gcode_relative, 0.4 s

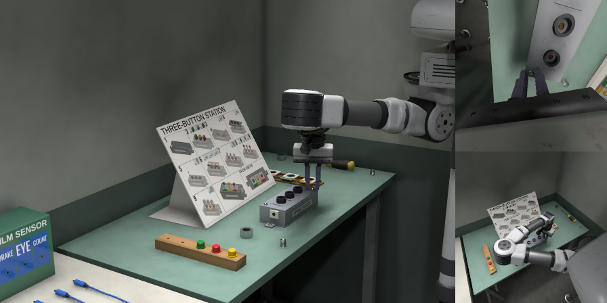R 567 -31 65, 0 0 -100, 91 42 0, 16. Camera -208 1552 675, 54 -80 -28, -83 -56 -1

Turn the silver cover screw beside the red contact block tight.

G91 G1 X0.1 Y-0.5 Z-0.1 A0.7 B0.1 C29.0 S15.8
